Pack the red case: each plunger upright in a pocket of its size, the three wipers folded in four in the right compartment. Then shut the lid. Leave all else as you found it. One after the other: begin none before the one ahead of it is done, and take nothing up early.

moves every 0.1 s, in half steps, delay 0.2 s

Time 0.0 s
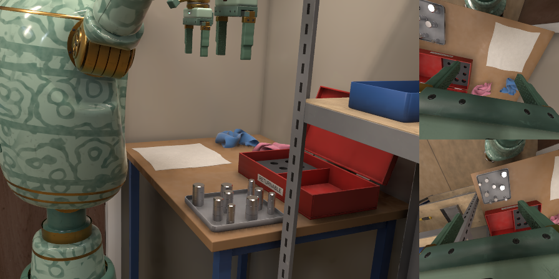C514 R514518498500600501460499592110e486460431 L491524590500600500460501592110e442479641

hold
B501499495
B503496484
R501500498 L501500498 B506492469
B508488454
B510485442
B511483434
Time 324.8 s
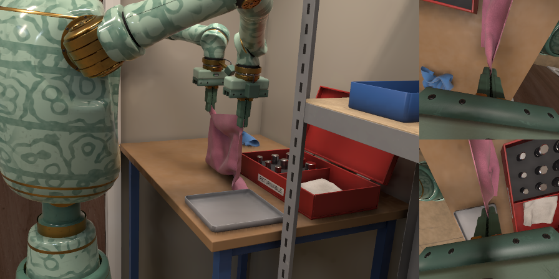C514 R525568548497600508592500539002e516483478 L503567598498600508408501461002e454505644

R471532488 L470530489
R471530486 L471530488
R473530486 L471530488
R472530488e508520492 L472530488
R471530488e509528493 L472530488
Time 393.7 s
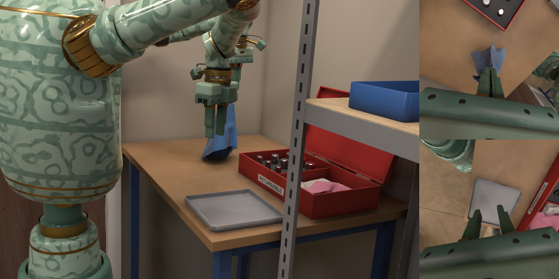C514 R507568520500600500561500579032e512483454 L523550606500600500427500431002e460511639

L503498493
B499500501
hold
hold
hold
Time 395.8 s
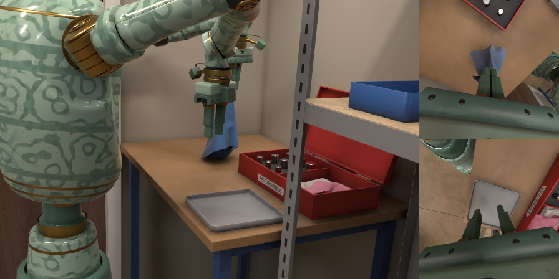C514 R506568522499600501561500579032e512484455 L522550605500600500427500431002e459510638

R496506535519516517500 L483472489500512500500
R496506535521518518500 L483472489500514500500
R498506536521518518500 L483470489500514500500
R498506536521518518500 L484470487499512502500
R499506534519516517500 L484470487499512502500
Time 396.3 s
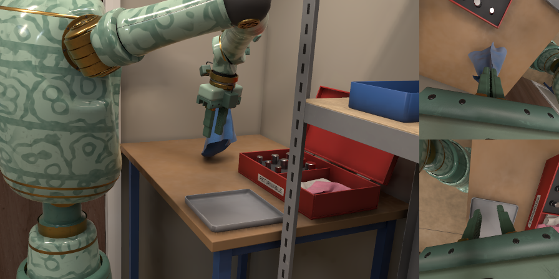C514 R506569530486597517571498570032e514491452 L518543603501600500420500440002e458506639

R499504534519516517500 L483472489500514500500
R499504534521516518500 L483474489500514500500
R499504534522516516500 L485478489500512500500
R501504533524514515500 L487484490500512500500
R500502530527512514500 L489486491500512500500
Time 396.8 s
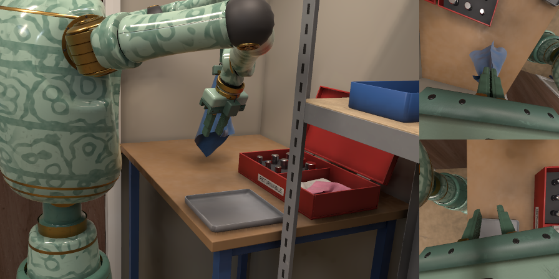C514 R505571540474589537582499558032e516501450 L514536600500600500413500450002e457500639

R500500530528512512500 L491490492499512502500
R503500529528512510500 L491492492499512502500
R503500529528512512500 L490492493500512500500
R503500529528510512500 L490492493500512500500
R503500529528510510500 L491492492500512500500
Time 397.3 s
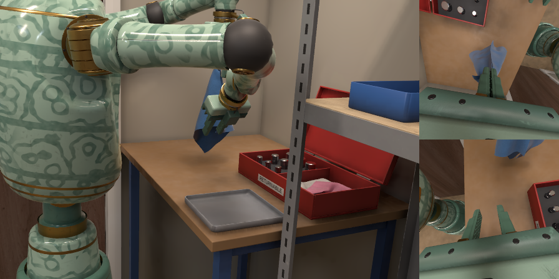C514 R506572549470574560588497547032e516511446 L511532597500600500408500461002e456498639

R504498528528512510500 L491492492500512500500
R504498528526512511500 L491492492500512500500
R503498529528512512500 L491492492500512500500
R503498529528512512500 L491492492500512500500
R505498528528512512500 L491492492500512500500
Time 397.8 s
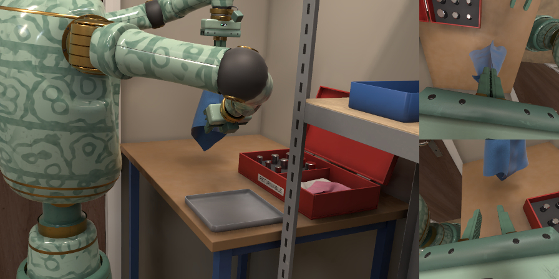C514 R507572556471553579593497537032e514523444 L509530595500600500404500471002e456496639

R504498528528512512500 L491492492500512500500
R504498526526512511500 L490492493500512500500
R504498521523510508500 L492494494500510500500
R503498514517506505500 L495496496500506500500
R501500507509504504500
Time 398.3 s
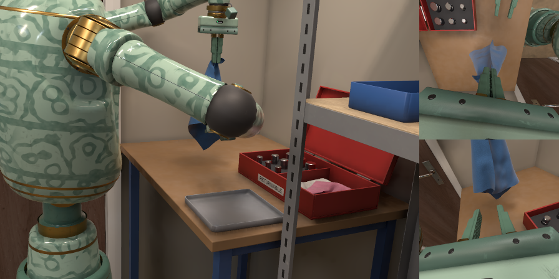C514 R509572564475529593597499526032e510539444 L506529593500600500402500482002e455494639

L498498499
hold
hold
hold
hold
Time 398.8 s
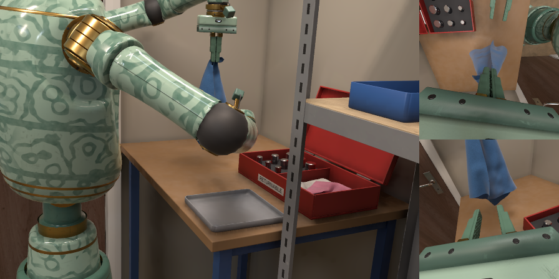C514 R510572566478521595597500523032e507546444 L506528592500600500401500485002e455494639

L498498499500502500500
hold
hold
hold
hold
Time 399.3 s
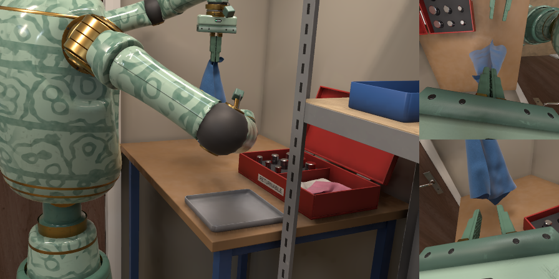C514 R509572566478521595597500523032e507546444 L506528592500600500401500486002e455494639

hold
hold
hold
hold
hold
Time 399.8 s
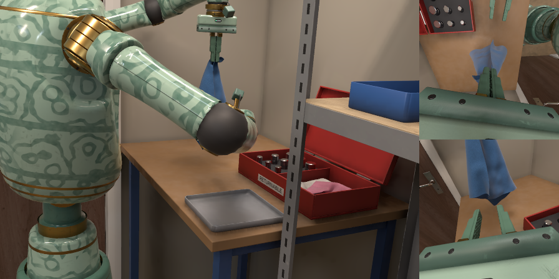C514 R509572566478521595597500523032e507546444 L506528592500600500401500486002e455494639

hold
hold
hold
R498498506500498500494
R497496512502496501500
R498494521504494502500
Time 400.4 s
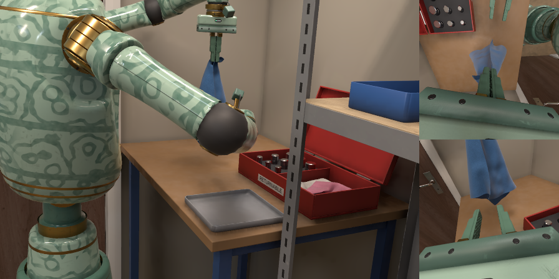C514 R509572566478521595597500523032e507546444 L506528592500600500401500486002e455494639

R496494524504492500500
R495494526504490500500
R495494526504490502500
R497494527504492502500
R498494525504492502500
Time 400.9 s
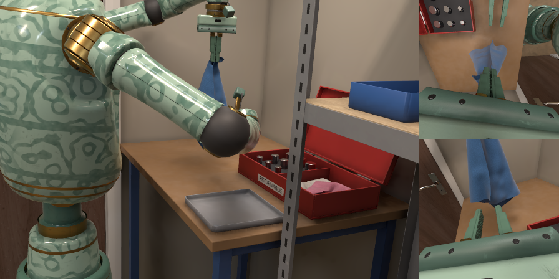C514 R509570571471518594596500529026e509548450 L506528592500600500401500486002e455494639

R495496526504492502500
R494496526504494500500
R492500525e507502525
R490502524 Le502508501
R490502524
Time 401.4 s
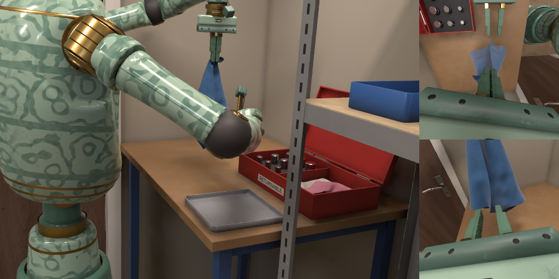C514 R508569579464514592593500536026e511551458 L506528592500600500401500486002e455494639

R490504524
R491502520
R494502515
hold
L500500500
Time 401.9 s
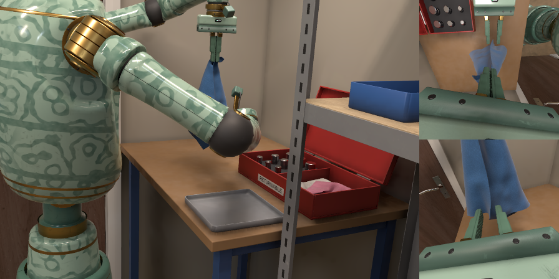C514 R505570585464514592593500536026e512552464 L506528592500600500401500486002e455494639

R498498499
hold
R498498499500500500474
hold
hold
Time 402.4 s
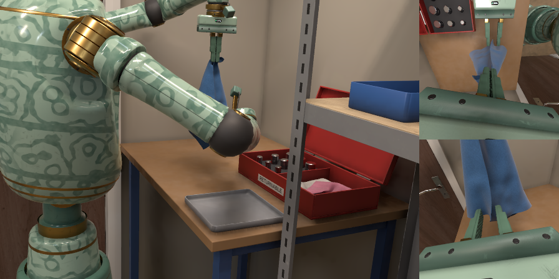C514 R505570586464514592593500536024e512552465 L506528592500600500401500486002e455495639

R500500500
hold
hold
hold
hold
